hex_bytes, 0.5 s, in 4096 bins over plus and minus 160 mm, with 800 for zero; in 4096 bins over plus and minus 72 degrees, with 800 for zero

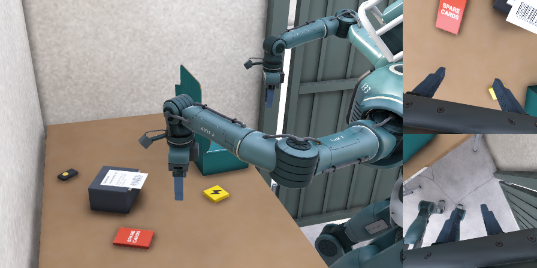R 252 633 1465, -1 100 1, 2 -1 100, 41. L -45 631 926, 0 100 1, 4 -1 100, 91. Base. Camera 756, 1 47 89, 100 -1 0

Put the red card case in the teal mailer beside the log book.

8008008008008008009FBC8F4F19318037F889E2B2800800800
